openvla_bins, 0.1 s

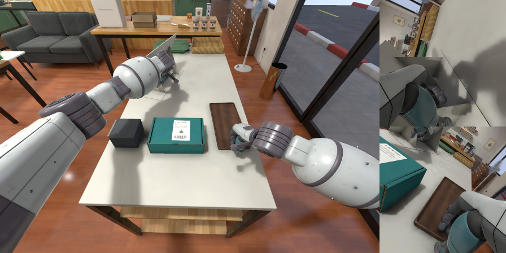R 203 88 663, 0 63 78, -5 -77 63, 24, tips 22 37 153, 30 81 154, 6 82 154. L -189 -277 946, -54 42 73, -33 70 -64, 32, tips 22 -32 153, 29 -84 154, 6 -85 154. Base. Head 0 47. Camera 1373, 0 -68 -73

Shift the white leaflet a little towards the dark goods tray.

128 128 128 128 128 128 46 128 131 127 128 125 127 128 126 128 128 128 128 128 128 128 55 128 125 127 128 130 128 128 129 128 128 128 128 128 128
